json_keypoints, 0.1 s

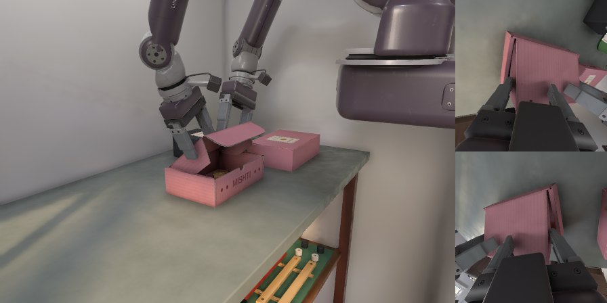R 448 -24 128, -6 42 -91, -14 -90 -41, 75. L 448 111 130, -9 -42 -90, 11 -91 41, 75. Base. Camera -18 678 318, 54 -79 -28, -83 -56 -1
{"right": {"points": [455.3, -74.5, 237.2, 454.7, 18.5, 147.6, 441.2, -67.4, 109.0]}, "left": {"points": [458.7, 161.0, 238.0, 453.1, 67.7, 149.0, 442.6, 153.9, 110.1]}, "base": [0.0, 0.0, 0.000]}

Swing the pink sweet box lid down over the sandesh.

{"right": {"points": [454.2, -75.4, 233.2, 452.0, 18.5, 144.8, 440.1, -66.6, 105.3]}, "left": {"points": [456.8, 161.2, 234.6, 450.4, 67.8, 145.9, 441.5, 153.4, 106.7]}, "base": [0.0, 0.1, 0.000]}
